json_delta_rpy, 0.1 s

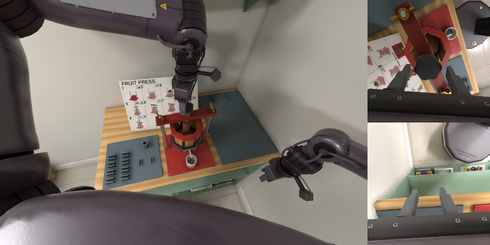R 338 -301 129, 0 0 -100, -41 91 0, 40. L 478 74 342, 0 0 -100, -99 11 0, 68. Base. Head 11 54. Camera 127 12 729, 57 11 -82, 19 -98 0

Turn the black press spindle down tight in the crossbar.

{"left": {"position": {"x": 0.0, "y": 0.1, "z": -5.1}}}
